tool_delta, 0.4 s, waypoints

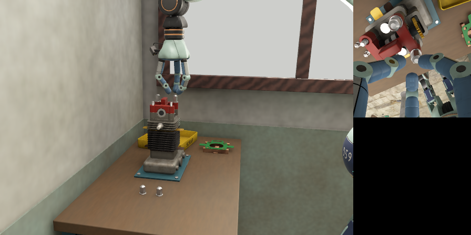R -5 159 980, 1 100 0, 95 -1 31, 20, tips 0 -18 146, 16 9 146, -16 9 147. Base. Camera 411, 0 25 97, 100 -1 0

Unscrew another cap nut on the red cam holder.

R504503519500500499501t500500500i500500500m500500500 B500500500
